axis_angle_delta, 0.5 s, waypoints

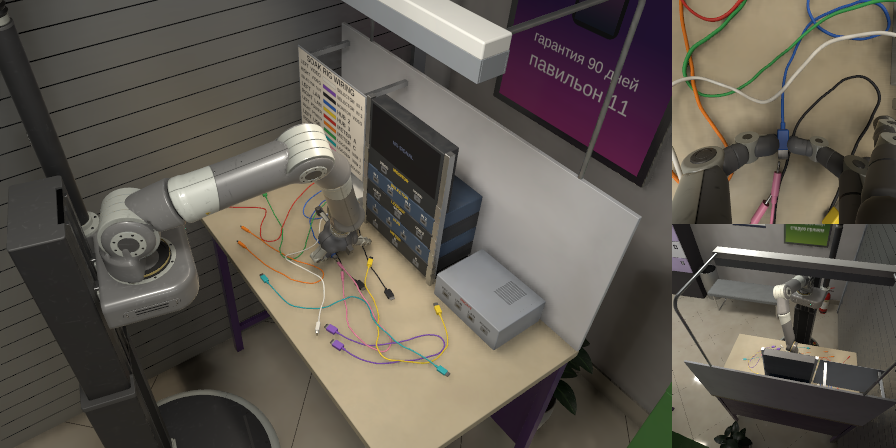R 575 211 10, -1 39 -92, 96 26 10, 8, tips 0 -18 157, 30 117 164, 0 14 159, -30 117 164. Camera 146 -994 1338, 25 68 -69, 94 -35 0

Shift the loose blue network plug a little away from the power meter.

position: -0.9 -0.1 1.3; rotation: -0.06 -0.15 0.99 0.5; gripper: 0.0; thumb: 0.0 0.4 -0.1; index: 0.0 -1.1 0.7; middle: 0.0 -0.5 -0.2; ring: 0.0 -0.9 0.6
